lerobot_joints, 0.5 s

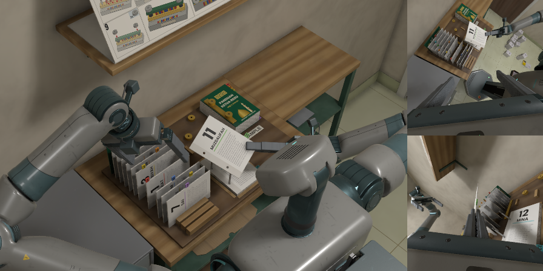R joints -8 88 -38 127 47 40 -110, 445 -277 173, 59 80 11, 42 -19 -89, 2. L joints 108 42 -65 121 125 -86 41, 416 85 419, -4 -45 -89, -74 -59 33, 128. Torso joints 732. Base. Camera -319 632 1512, 49 -46 -74, -65 -76 5
{"right_j1.pos": -8.0, "right_j2.pos": 88.0, "right_j3.pos": -38.1, "right_j4.pos": 127.1, "right_j5.pos": 47.5, "right_j6.pos": 40.2, "right_j7.pos": -109.9, "right_grip.pos": 2, "left_j1.pos": 108.0, "left_j2.pos": 42.1, "left_j3.pos": -65.1, "left_j4.pos": 121.0, "left_j5.pos": 125.4, "left_j6.pos": -86.1, "left_j7.pos": 40.8, "left_grip.pos": 100, "t1.pos": 731.9, "forward.pos": 0.0, "left.pos": 0.0, "turn_left.pos": 0.0}

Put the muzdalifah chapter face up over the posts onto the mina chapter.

{"right_j1.pos": -16.4, "right_j2.pos": 86.2, "right_j3.pos": -43.4, "right_j4.pos": 130.9, "right_j5.pos": 77.3, "right_j6.pos": 45.3, "right_j7.pos": -119.6, "right_grip.pos": 0, "left_j1.pos": 108.0, "left_j2.pos": 42.1, "left_j3.pos": -65.1, "left_j4.pos": 121.0, "left_j5.pos": 125.4, "left_j6.pos": -86.1, "left_j7.pos": 40.8, "left_grip.pos": 100, "t1.pos": 731.9, "forward.pos": 0.0, "left.pos": 0.0, "turn_left.pos": 0.0}
